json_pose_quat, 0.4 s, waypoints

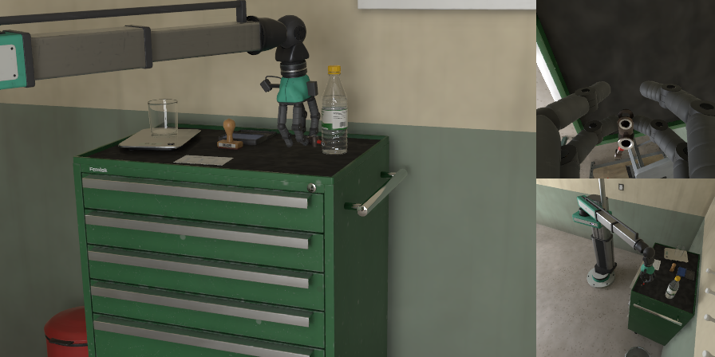R 534 859 74, 5 11 -99, 15 98 11, 27, tips 19 -21 147, 18 22 147, -18 13 144, -18 -13 144. Camera 1247 -1007 502, -38 89 -25, 92 39 -2
{"arm": {"position": [0.534, 0.859, 0.074], "rotation": [0.022, 0.074, 0.995, 0.055], "gripper": 0.027, "thumb": [0.019, -0.021, 0.147], "index": [0.018, 0.022, 0.147], "middle": [-0.018, 0.013, 0.144], "ring": [-0.018, -0.013, 0.144]}}

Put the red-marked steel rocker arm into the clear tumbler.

{"arm": {"position": [0.465, 0.927, 0.102], "rotation": [0.047, 0.202, 0.949, 0.238], "thumb": [0.019, -0.022, 0.147], "middle": [-0.018, -0.004, 0.137], "ring": [-0.018, 0.004, 0.137]}}
